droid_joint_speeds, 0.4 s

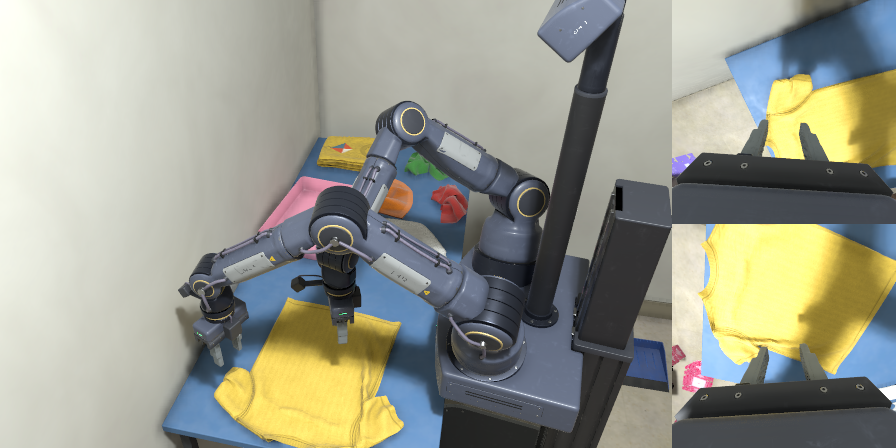R joints -32 65 26 84 -44 59 50, 375 167 168, 0 0 -100, 47 -88 0, 44. L joints -1 51 -19 70 -6 57 -25, 584 308 168, 0 0 -100, -29 -96 0, 44. Torso joints 570. Base. Camera 28 1018 1159, 30 -74 -60, -93 -36 -3

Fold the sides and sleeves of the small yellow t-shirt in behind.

[0.39, -0.03, 0.06, -0.01, -0.15, 0.04, -0.94, 0.60, 0.11, 0.13, 0.16, -0.23, -0.13, 0.10, -0.58, 0.60, 0.000, 0.000, 0.000, 0.000]
